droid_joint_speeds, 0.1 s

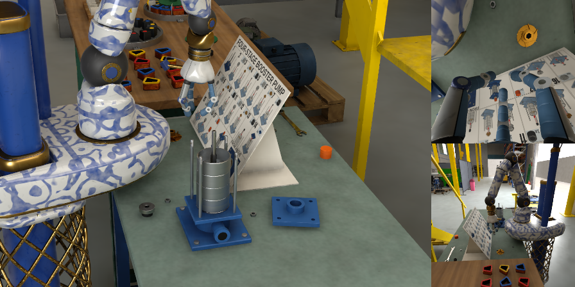R joints 4 15 17 138 -5 33 -2, 335 63 127, -8 1 -100, 94 33 -8, 32, tips 0 -24 147, 21 12 147, -21 12 147. Torso joints 570. Base. Camera -505 -1480 958, 45 76 -47, 87 -50 2

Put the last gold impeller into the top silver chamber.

[-0.78, 0.23, -0.01, 0.08, -0.34, -0.44, 0.81, 0.78, 0.000, 0.000, 0.000, 0.000, 0.000, 0.000, 0.000, 0.000, 0.000, 0.000, 0.000, 0.000, 0.00]
